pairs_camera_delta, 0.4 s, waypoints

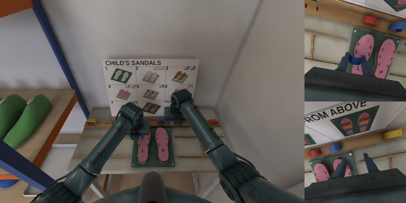R 108 110 701, 0 58 81, 100 0 0, 51. L -67 159 643, 0 58 82, 100 0 0, 35. Base. Head 0 43. Camera 625, 0 -73 -68

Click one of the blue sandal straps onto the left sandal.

R: position x=+0 y=+0 z=+0 | L: position x=+27 y=+16 z=-11 rotation rx=-0.1 ry=+0.1 rz=+0.0 grip=-5 | base forward=+0 left=+0 turn_left=+0.0 | head pan=-0.1 tilt=+0.0
